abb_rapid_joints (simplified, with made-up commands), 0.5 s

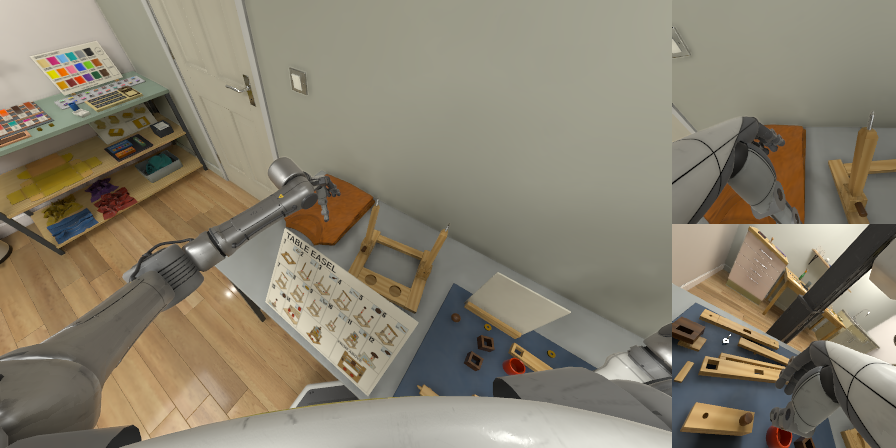R joints -26 99 -55 94 -27 48 2, 118 -554 141, 8 7 -99, -41 91 3, 27, tips 15 29 134, 25 72 135, 6 72 135, -11 43 71. L joints 46 19 -51 83 41 -57 51, 692 -57 214, -19 -37 -91, -95 30 8, 104, tips 9 10 133, 25 -112 135, 6 -113 135, -11 -113 131. Torso joints 883. Base. Camera 129 -11 825, 62 -6 -78, -11 -99 0
T_ROB_R: MoveAbsJ [-25.6,98.9,-54.6,94.3,-26.9,48.3,1.5], v10, fine, tool0;
T_ROB_R: g_MoveTo 26.6;
T_ROB_R: Set_thumb [15.0,29.1,133.9];
T_ROB_R: Set_index [25.4,71.6,135.5];
T_ROB_R: Set_middle [6.5,72.1,135.3];
T_ROB_R: Set_ring [-10.8,43.5,71.1];
T_ROB_L: MoveAbsJ [46.4,18.8,-51.5,82.6,40.8,-56.8,50.6], v10, fine, tool0;
T_ROB_L: g_MoveTo 103.7;
T_ROB_L: Set_thumb [8.8,9.9,133.1];
T_ROB_L: Set_index [24.9,-112.5,134.8];
T_ROB_L: Set_middle [6.5,-112.6,135.3];
T_ROB_L: Set_ring [-11.4,-113.2,131.3];
Set_torso [882.5];
Set_base [0.0,0.0,0.0];

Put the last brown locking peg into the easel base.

T_ROB_R: MoveAbsJ [-21.2,93.6,-57.1,87.2,-29.3,49.0,12.1], v80, fine, tool0;
T_ROB_R: g_MoveTo 26.8;
T_ROB_R: Set_thumb [14.9,28.8,134.0];
T_ROB_R: Set_index [25.4,71.7,135.5];
T_ROB_R: Set_middle [6.4,72.3,135.3];
T_ROB_R: Set_ring [-10.8,43.5,71.2];
T_ROB_L: MoveAbsJ [46.4,18.8,-51.5,82.6,40.8,-56.8,50.5], v10, fine, tool0;
Set_base [0.1,0.2,0.0];
